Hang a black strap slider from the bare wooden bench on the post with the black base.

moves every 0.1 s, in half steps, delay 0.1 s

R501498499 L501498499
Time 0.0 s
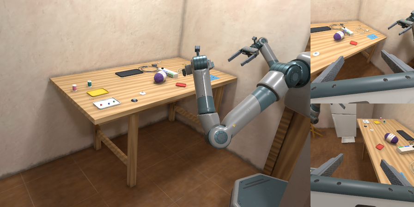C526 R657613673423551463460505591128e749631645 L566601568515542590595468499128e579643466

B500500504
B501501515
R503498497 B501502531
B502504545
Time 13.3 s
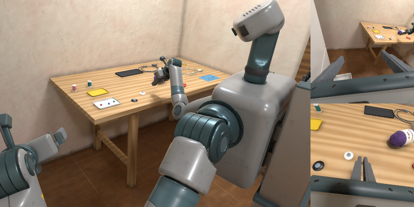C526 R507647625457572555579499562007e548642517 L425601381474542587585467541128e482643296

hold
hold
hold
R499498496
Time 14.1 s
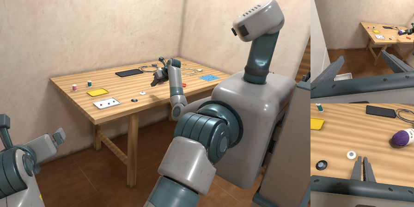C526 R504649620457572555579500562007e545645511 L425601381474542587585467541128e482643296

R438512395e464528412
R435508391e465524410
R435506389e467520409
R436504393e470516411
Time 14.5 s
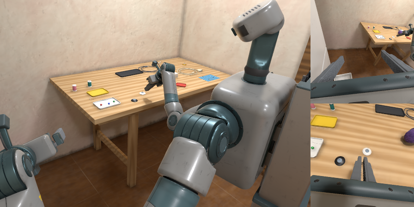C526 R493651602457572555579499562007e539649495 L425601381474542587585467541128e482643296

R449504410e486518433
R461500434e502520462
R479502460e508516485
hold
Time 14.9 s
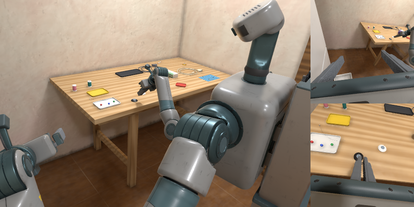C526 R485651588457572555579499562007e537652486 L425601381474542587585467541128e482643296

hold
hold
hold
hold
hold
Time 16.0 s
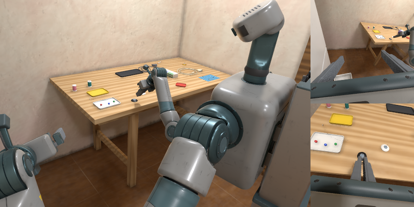C526 R483651586457572555579500562007e538653486 L425601381474542587585467541128e482643296

R467508546
R465510547
R471510539
R480508526
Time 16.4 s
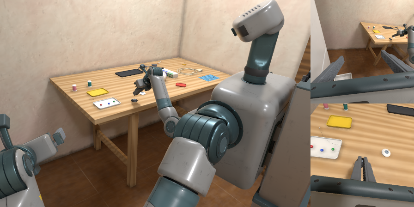C526 R477653594457572555579500562007e536648492 L425601381474542587585467541128e482643296

R492508515
R498506507
R501504502
hold
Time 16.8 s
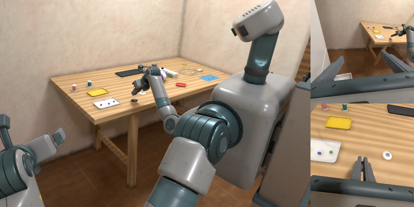C526 R475655596457572555579500562007e536648493 L425601381474542587585467541128e482643296

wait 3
R502498499
hold
hold
R502498499500500500497
R502500499
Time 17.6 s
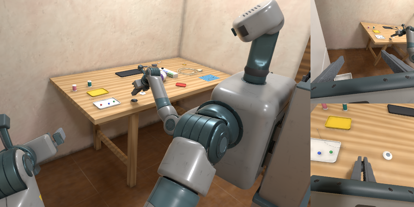C526 R475655596457572555579500562007e536648492 L425601381474542587585467541128e482643296

R502502499
R502504499
R502506499
R502506501
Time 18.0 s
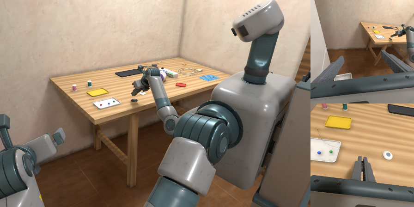C526 R475656596457572555579499562006e536648492 L425601381474542587585467541128e482643296

hold
hold
hold
R502504499e507506502
R502512499
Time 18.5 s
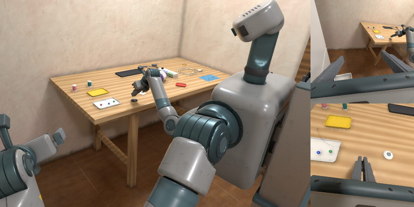C526 R475656596457572555579500562006e537648492 L425601381474542587585467541128e482643296

R502518499
R502518499
R502514499
R502510499
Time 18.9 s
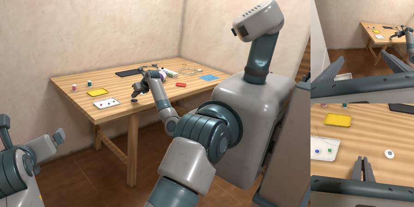C526 R475659596457572555579499562006e538650492 L425601381474542587585467541128e482643296

R502506499
hold
hold
hold
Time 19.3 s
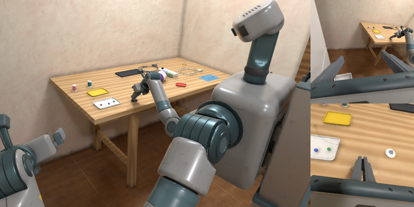C526 R475661596457572555579500562006e538650492 L425601381474542587585467541128e482643296

R504498499500500500512
hold
hold
R502498501
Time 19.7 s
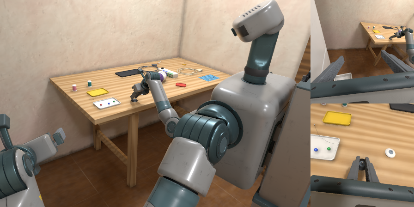C526 R475661596457572555579499562018e538650491 L425601381474542587585467541128e482643296

R502496501500500500508
R505482496
R509464489500500500512
R522440473
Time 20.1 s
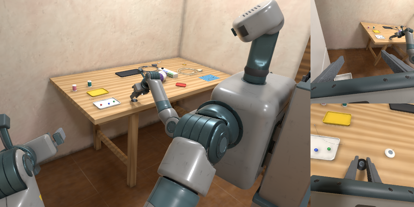C526 R475659596458572555579499562038e538650492 L425601381474542587585467541128e482643296

R533424460500500500507e489492489
R539426454e491496484
R537440455e494498485
R527466468
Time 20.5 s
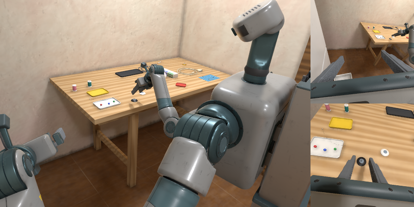C526 R480648589457572555578499562045e536649489 L425601381474542587585467541128e482643296

R514484484498500501500
hold
hold
hold
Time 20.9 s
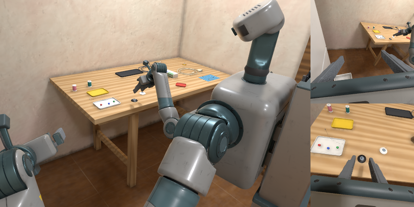C526 R483645586457572555578500562045e536649488 L425601381474542587585467541128e482643296

hold
hold
hold
hold
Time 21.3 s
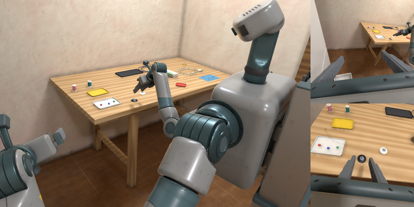C526 R483645586457572554578500562045e536649488 L425601381474542587585467541128e482643296

hold
hold
hold
hold
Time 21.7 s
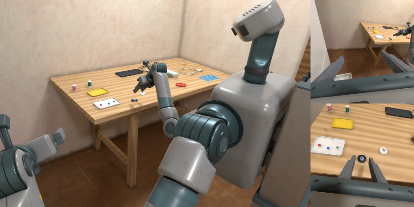C526 R483645586457572555578500562045e536649488 L425601381474542587585467541128e482643296

done
